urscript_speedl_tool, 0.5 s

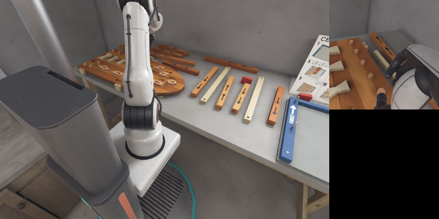R -188 471 1049, -35 94 -4, -11 0 99, 23, tips 23 35 154, 24 97 156, 9 62 105, -14 57 94, -31 55 84. Base. Camera 1409, -1 69 73, 100 1 0

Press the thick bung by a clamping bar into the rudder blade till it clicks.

speedl(in_tool([-0.003, 0.000, -0.003, 0.00, -0.60, -0.01]), a=5)
rq_move(213)
set_thumb([0.000, 0.000, 0.000])
set_index([0.000, 0.000, 0.000])
set_middle([0.000, 0.000, 0.000])
set_ring([0.000, 0.000, 0.000])
set_little([0.000, 0.000, 0.000])
set_base([0.000, 0.000, 0.000])
